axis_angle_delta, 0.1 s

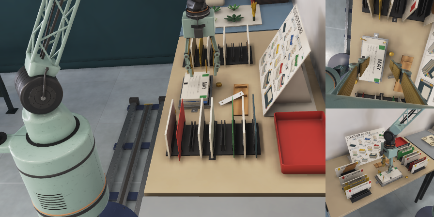R 381 -528 101, 1 0 -100, 1 -100 0, 82. Camera -1107 -678 942, 81 19 -56, 13 -98 -13

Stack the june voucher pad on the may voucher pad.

position: -5.2 -3.5 2.4; rotation: -0.12 0.99 -0.01 0.7; gripper: 4.2
